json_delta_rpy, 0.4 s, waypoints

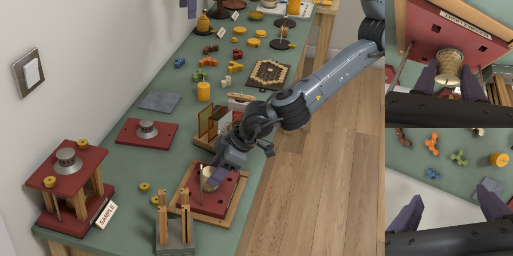R 218 -326 257, 0 0 -100, 0 100 0, 94. L 339 310 71, 45 -18 -88, 37 93 0, 42. Base. Camera 639 1112 869, -23 -76 -60, -96 29 0

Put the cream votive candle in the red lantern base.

{"left": {"position": {"x": -0.3, "y": 0.2, "z": -4.6}, "grip": 0.61}}
